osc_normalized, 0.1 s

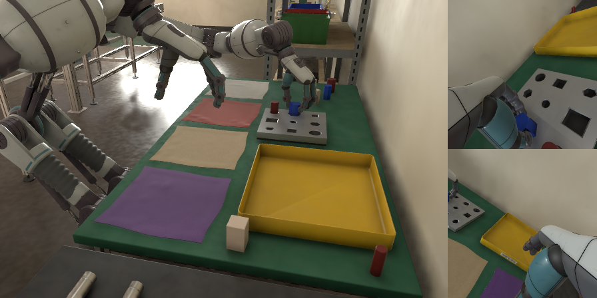R 584 -302 1036, 0 0 -100, 100 0 0, 119, tips 21 -13 152, 30 130 154, 6 130 155. L 820 156 862, -3 0 -100, -90 44 2, 29, tips 22 -31 153, 30 -82 155, 6 -79 154. Base. Camera 840 -1034 1303, -20 86 -47, 97 23 0

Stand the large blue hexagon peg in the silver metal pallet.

[0.000, 0.000, 0.000, 0.000, 0.000, 0.000, -1.00, 0.000, 0.000, 0.000, 0.000, 0.000, 0.000, 0.000, 0.000, 0.000, 0.000, 0.000, 0.000, 0.000, 0.000, 0.000, 0.49, 0.000, 0.013, 0.000, 0.000, -0.010, 0.000, 0.000, -0.006, 0.000, 0.000, 0.000, 0.000]
